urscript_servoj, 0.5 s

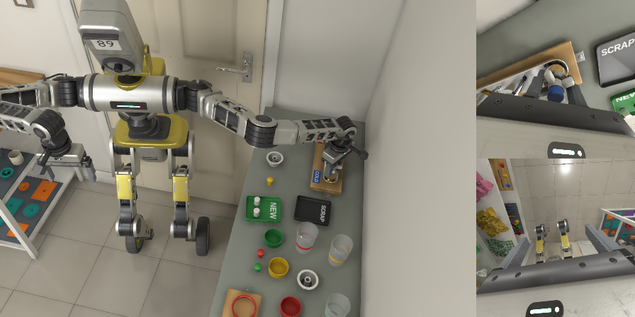R joints 120 34 -93 102 -62 98 -110, 388 -111 258, 0 0 -100, 0 -100 0, 110. L joints 104 39 98 76 75 76 111, 169 694 71, 0 0 -100, 70 -72 0, 41. Torso joints 386. Camera 1116 371 1190, -66 -1 -75, -3 100 2
servoj([2.0964, 0.5900, -1.6259, 1.7878, -1.0903, 1.7077, -1.9213]) # right
rq_move(0) # right
servoj([1.8216, 0.6887, 1.7056, 1.3259, 1.3062, 1.3339, 1.9408]) # left
rq_move(160) # left
set_torso([0.386])

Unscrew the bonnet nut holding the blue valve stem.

servoj([1.8215, 0.6881, 1.7074, 1.3281, 1.3066, 1.3316, 1.9447]) # left
rq_move(102) # left
